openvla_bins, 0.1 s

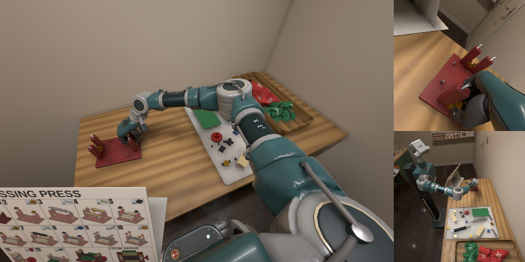R -288 49 657, -1 61 79, -96 23 -19, 15, tips 15 32 124, 21 62 125, 4 62 125, -11 67 122, -27 77 111. Base. Head -23 52. Camera 1389, 0 -61 -79

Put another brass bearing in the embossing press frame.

128 128 128 128 128 128 40 128 124 129 128 131 128 128 130 128 128 126 128 128 127 128 128 128 128 128 128
